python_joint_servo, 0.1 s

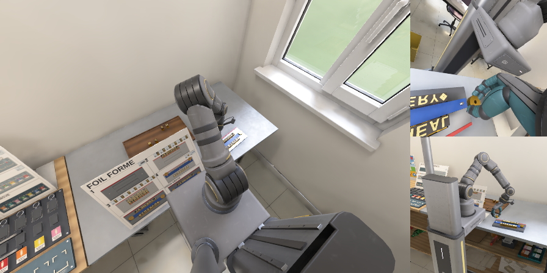R joints 2 44 -37 115 30 71 165, 268 -142 70, 0 0 -100, -71 70 0, 20, tips 13 22 105, 20 54 105, 6 55 105. Torso joints 587. Base. Head -34 58. Camera -4 119 765, 44 -30 -84, -57 -82 0
arm.servo_j([0.033, 0.775, -0.641, 2.011, 0.520, 1.235, 2.877])
arm.gripper.move(0.020)
arm.move_thumb(0.013, 0.022, 0.105)
arm.move_index(0.020, 0.054, 0.105)
arm.move_middle(0.006, 0.055, 0.105)
torso.move(0.587)
base.move(0.000, 0.000, 0.000)
head.move(-0.602, 1.005)

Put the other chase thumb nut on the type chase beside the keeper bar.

arm.servo_j([0.070, 0.795, -0.640, 2.023, 0.560, 1.217, 2.876])
arm.gripper.move(0.005)
arm.move_thumb(0.012, 0.032, 0.102)
arm.move_index(0.019, 0.050, 0.104)
arm.move_middle(0.005, 0.050, 0.103)
